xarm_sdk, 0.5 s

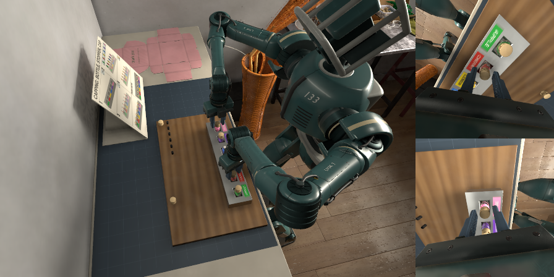R 348 -154 78, 0 0 -100, -99 -17 0, 35. L 349 94 77, 0 0 -100, 92 39 0, 35. Base. Camera 551 572 914, -14 -61 -78, -98 22 0
right.set_servo_cartesian([348.1, -153.5, 77.7, -180.0, 0.1, -80.2])
right.set_gripper_position(269)
left.set_servo_cartesian([348.9, 93.8, 76.7, -180.0, 0.2, 112.8])
left.set_gripper_position(270)
base.move(0.0, 0.0, 0.0)

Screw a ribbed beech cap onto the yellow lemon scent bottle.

right.set_servo_cartesian([363.1, -160.0, 114.8, -179.9, 0.1, -64.0])
left.set_servo_cartesian([375.4, 98.4, 120.0, -180.0, 0.3, 121.3])
base.move(-0.1, -0.1, 0.0)
